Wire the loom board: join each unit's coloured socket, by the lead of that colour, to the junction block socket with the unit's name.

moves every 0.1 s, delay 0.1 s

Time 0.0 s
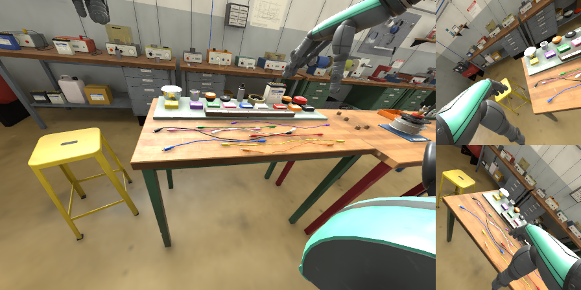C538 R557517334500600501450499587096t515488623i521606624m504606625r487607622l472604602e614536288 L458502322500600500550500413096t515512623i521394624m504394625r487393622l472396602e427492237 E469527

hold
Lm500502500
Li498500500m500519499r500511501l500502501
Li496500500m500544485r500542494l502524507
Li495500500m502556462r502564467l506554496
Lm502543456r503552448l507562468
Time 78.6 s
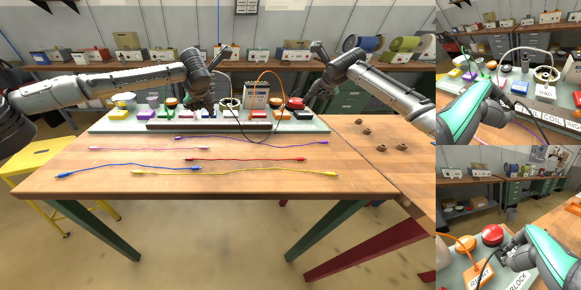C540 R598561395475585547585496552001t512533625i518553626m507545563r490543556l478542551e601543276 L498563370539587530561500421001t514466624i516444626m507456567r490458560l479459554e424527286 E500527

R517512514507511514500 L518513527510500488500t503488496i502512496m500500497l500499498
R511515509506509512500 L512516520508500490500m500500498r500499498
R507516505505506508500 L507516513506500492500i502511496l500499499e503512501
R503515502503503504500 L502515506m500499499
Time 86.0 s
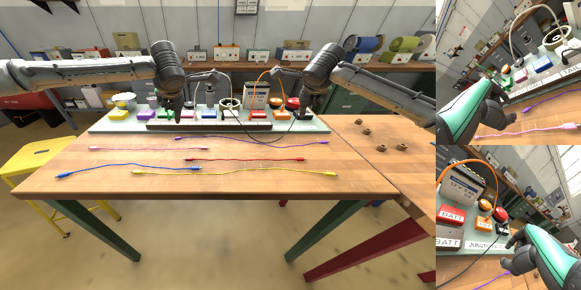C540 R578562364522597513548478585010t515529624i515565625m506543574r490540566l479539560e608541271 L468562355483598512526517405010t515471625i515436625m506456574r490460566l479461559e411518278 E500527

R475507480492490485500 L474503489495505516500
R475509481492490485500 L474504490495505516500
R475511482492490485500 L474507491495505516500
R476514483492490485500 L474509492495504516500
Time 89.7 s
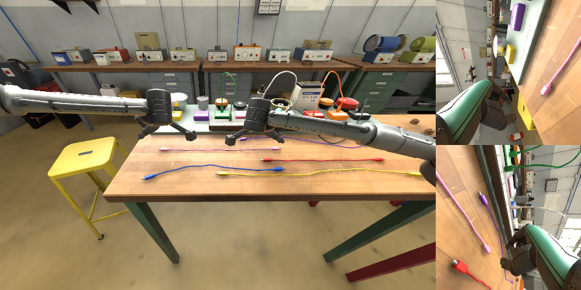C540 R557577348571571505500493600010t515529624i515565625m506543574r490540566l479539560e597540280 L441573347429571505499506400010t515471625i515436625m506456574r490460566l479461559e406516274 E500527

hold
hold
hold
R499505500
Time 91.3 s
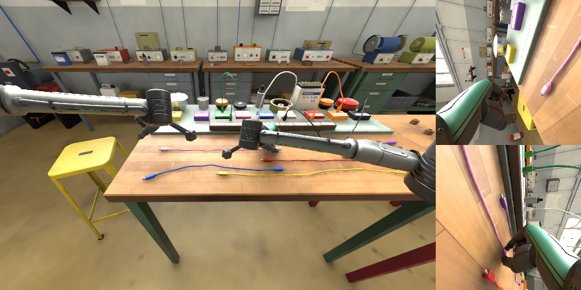C540 R555589348571570505500493600002t513534625i516558626m506543574r490540566l479539560e595546280 L441573347429571505499507400010t515471625i515436625m506456574r490460566l479461559e406516274 E500527

Rt503509497i502490496m500500498r500501498l500500498
Rt503511496i502489495m500500497r500500497
R501500500m500500497l500500497
R501495499t502511497i502487496m500500497r500500497
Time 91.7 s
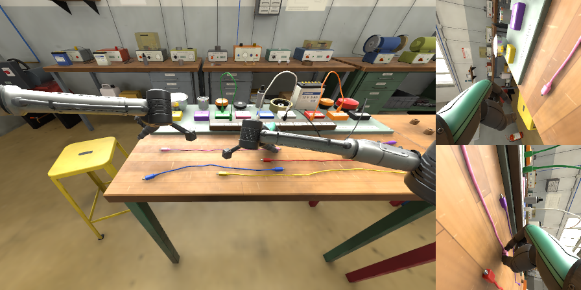C540 R555589348571570505500492600000t513535624i516557626m506543572r490540564l479539558e595546280 L441573347429571505499506400010t515471625i515436625m506456574r490460566l479461559e406516274 E500527

R500489499m500500497r500500497l501500497
R500484500t502510498i502489497m500500497r500500497
R500485500t502507498i501493498m500500497r500500497l500501498e500491501
R500491500t502506498i501494498m500500497r499501498l500501498
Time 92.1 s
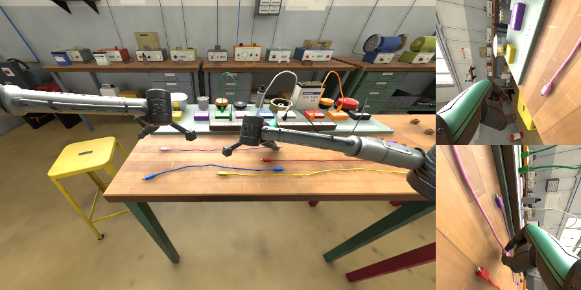C540 R555586348571571505500493600000t514534625i516556626m506544569r491540561l479539555e595545280 L441573347429571505499506400010t515471625i515436625m506456574r490460566l479461559e406516274 E500527

R500496500t501507498m500501498
Rm500501500r499501500
Rm500500501l500500501
hold
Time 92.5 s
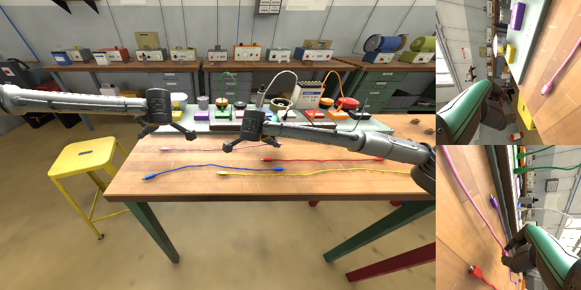C540 R555583348571571505500493600001t514534625i516556626m506544566r490541559l479540553e595543280 L441573347429571505499506400010t515471625i515436625m506456574r490460566l479461559e406516274 E500527

L501500500
R500497500500500504500 L504502500
R499494501501501509500 L508505499
R499491502502502514500 L513508499
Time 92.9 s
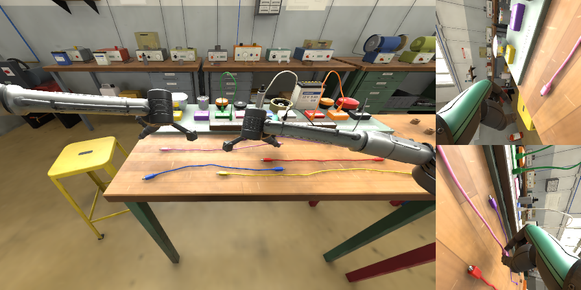C540 R555583348568573505501493600001t514534625i516556626m506544567r490541560l478540554e596543280 L442573347429571505499506400010t515471625i515436625m506456574r490460566l479461559e407516274 E500527

R499489502502503518500 L517511499
R498488503502503520500 L519512500
R498487503503503521500 L519512499
R499488502503502521500 L519512499
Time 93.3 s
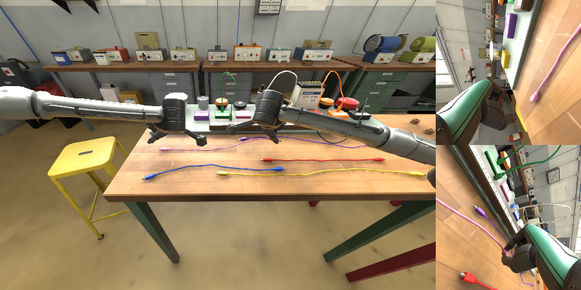C540 R553579349548588505507490599001t514534625i516556626m506544567r490541560l478540554e600543277 L449578347429571505499506400010t515471625i515436625m506456574r490460566l479461559e411518278 E500527

R499488502503502520500e515499488 L518512499e517503510
R499490502502502516500 L515510500
R499493501501502512500 L511507500
R499497500500501507500 L506504499
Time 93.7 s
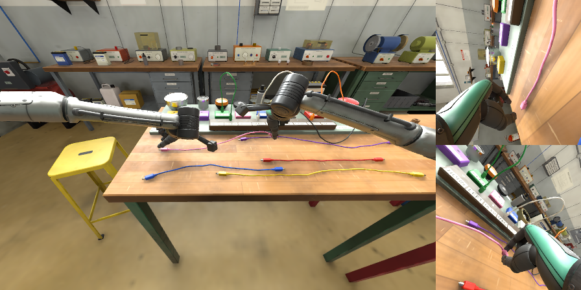C540 R552575350526596508511489599001t514534625i516556626m506544567r490541560l478540554e606544273 L455582347429571505499506400010t515471625i515436625m506456574r490460566l479461559e417520282 E500527

hold
hold
hold
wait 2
R500501500
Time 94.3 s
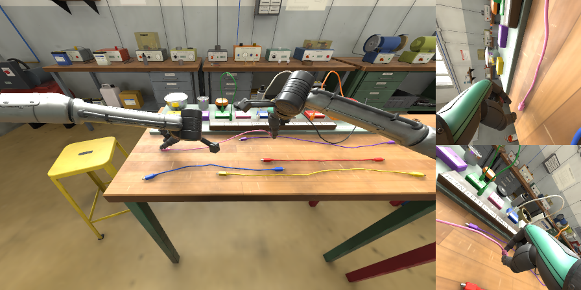C540 R552575350520598508513489599001t514534625i516556626m506544567r490541560l478540554e607544272 L457583346430571505499506400010t515471625i515436625m506456574r490460566l479461559e419520282 E500527

hold
hold
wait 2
L500505500
L500510500
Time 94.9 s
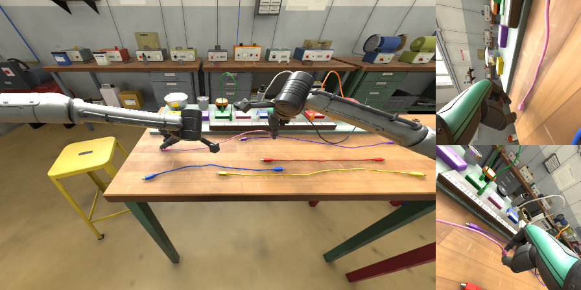C540 R552575350520598508513489599001t514534625i516556626m506544567r490541560l478540554e607544272 L457583346430571505499506400010t515471625i515436625m506456574r490460566l479461559e419520282 E500527

L500514500
L500514500t500496500i500501501
L500512500t500494500i500503501
L500508500t500494500i500504500
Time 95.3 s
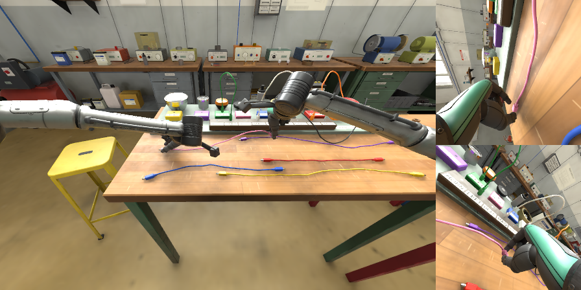C540 R552575350520598508513489599001t514534625i516556626m506544567r490541560l478540554e607544272 L457587347429571505499506400010t515471625i515436625m506456574r490460566l479461559e419523283 E500527

Lt500494500i500507500
Lt502494500i501506500
R500500500 Lt502494500i501506500
Lt503496499i501504499
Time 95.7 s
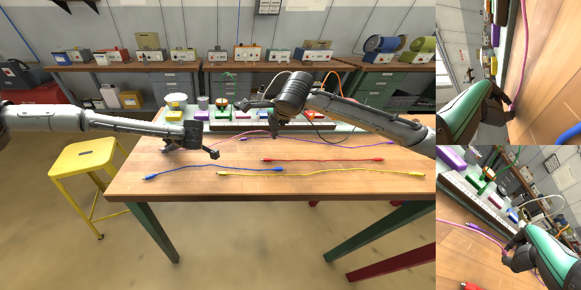C540 R552575350520598508513489599001t514534625i516556626m506544567r490541560l478540554e607544272 L457590347429571505499506400002t513465625i516440626m506456574r490460566l479461559e420524284 E500527

Lt502492497i501508497m500500498r500499498l500500499
Lt503488495i502511495m500500497r500500497l500500497
Lt503488496i502511496m500500497l501500497
L500500499t503488496i502512496m500500497r500500497
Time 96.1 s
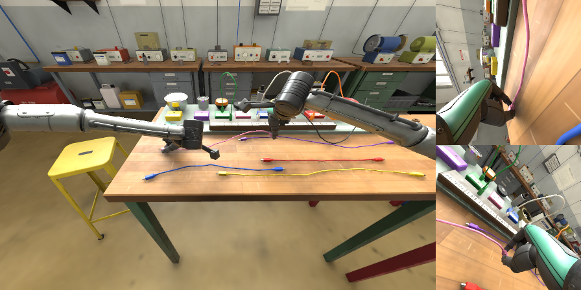C540 R552575350520598508513489599001t514534625i516556626m506544567r490541560l478540554e607544272 L457590347429571505499507400000t513464625i516442626m506456573r490460564l479460558e420524284 E500527

L500495499m500500497r500500497l501499498
L500489499
L500484500t501491498i501509498m500500497r500500497l500500498
L500485500t501494499i501506499m500500497l500500498e499490497
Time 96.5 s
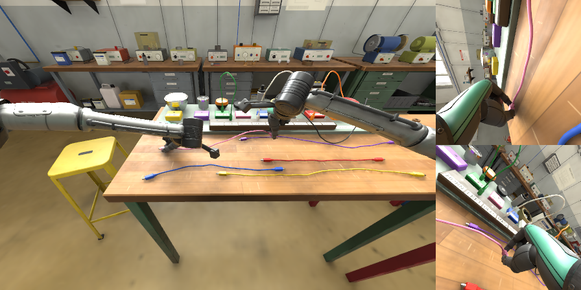C540 R552575350520598508513490599001t514534625i516556626m506544567r490541560l478540554e607544272 L457589347429571505499506400000t514463624i516442626m506456569r490460562l479460555e419523283 E500527

L500490500i501506498r500499498
Lm500500499
Lr500498500l500500501
hold
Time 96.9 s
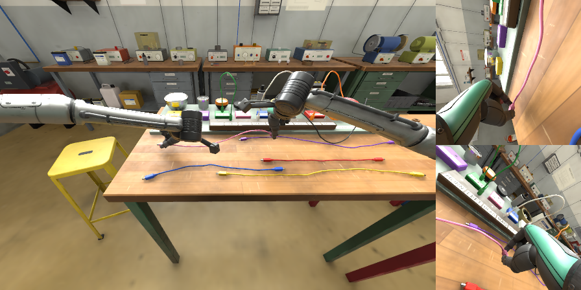C540 R552575350520598508513489599001t514534625i516556626m506544567r490541560l478540554e607544272 L457584347430571505499506400000t513464625i516442626m506456567r490460559l479460553e419521283 E500527

hold
R500496499502503502500 L500495500500500497500
R499493500504506505500 L499491500500500493500m500500501r500500501
R498489501505510508500 L498484502501500489500
